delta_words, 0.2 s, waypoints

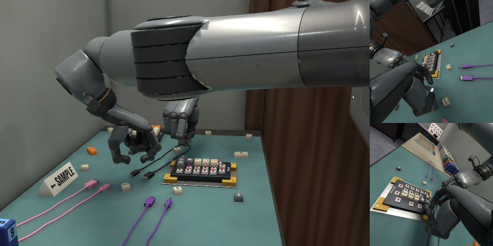R -3 290 886, -1 100 -1, -46 -1 -89, 5, tips 17 30 107, 25 59 109, 6 44 66, -13 42 59. L -109 294 769, -1 100 -1, -90 -1 -44, 9, tips 17 -29 108, 26 -64 109, 6 -44 75, -13 -40 66. Camera 348, 0 26 97, 100 0 0

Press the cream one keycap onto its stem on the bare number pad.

R right 9 down 9 near 25 ccw 5 close 5t501504498i500497498m500500501r500500500 L left 17 down 13 near 12 ccw 5 open 1t500500500i500500500m500500500r500500500
